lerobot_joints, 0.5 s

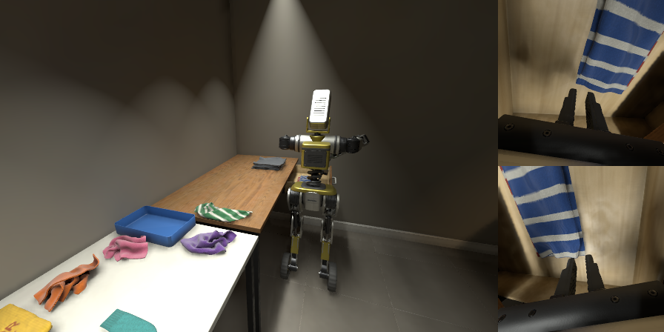R joints 89 22 -123 117 -109 43 -86, 303 -10 773, -3 30 -95, 11 -95 -30, 16. L joints 82 -6 -115 50 -98 73 67, 542 17 772, 18 26 -95, -10 96 24, 17. Torso joints 383. Base. Camera -1462 -58 1430, 89 34 -29, 35 -94 -3
{"right_j1.pos": 88.6, "right_j2.pos": 22.3, "right_j3.pos": -123.4, "right_j4.pos": 116.6, "right_j5.pos": -109.4, "right_j6.pos": 43.3, "right_j7.pos": -86.2, "right_grip.pos": 15, "left_j1.pos": 81.5, "left_j2.pos": -6.4, "left_j3.pos": -115.4, "left_j4.pos": 49.7, "left_j5.pos": -98.3, "left_j6.pos": 73.4, "left_j7.pos": 66.9, "left_grip.pos": 15, "t1.pos": 382.6, "forward.pos": 0.0, "left.pos": 0.0, "turn_left.pos": 0.0}

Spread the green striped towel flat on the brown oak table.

{"right_j1.pos": 94.5, "right_j2.pos": 12.2, "right_j3.pos": -118.5, "right_j4.pos": 114.9, "right_j5.pos": -99.4, "right_j6.pos": 55.4, "right_j7.pos": -82.2, "right_grip.pos": 15, "left_j1.pos": 85.5, "left_j2.pos": 5.0, "left_j3.pos": -108.6, "left_j4.pos": 61.2, "left_j5.pos": -95.2, "left_j6.pos": 73.5, "left_j7.pos": 64.5, "left_grip.pos": 15, "t1.pos": 382.8, "forward.pos": 0.0, "left.pos": 0.0, "turn_left.pos": 0.0}
